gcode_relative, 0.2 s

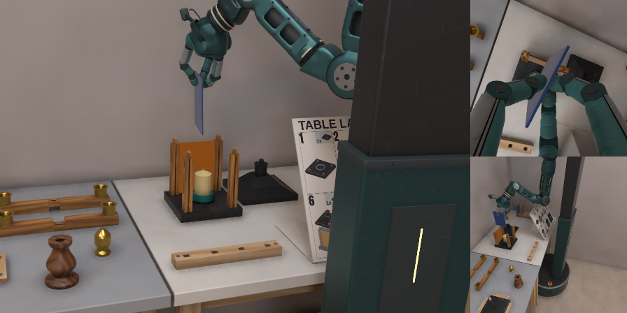R 359 277 1072, 47 5 -88, 2 -100 -5, 1, tips 0 -11 153, 6 4 152, -7 4 152. Base. Camera -1012 539 1350, 92 -24 -31, -23 -97 5

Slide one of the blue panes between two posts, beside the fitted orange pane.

G91 G1 X-11.4 Y24.2 Z-11.9 A0.0 B-0.1 C4.1 S0.0
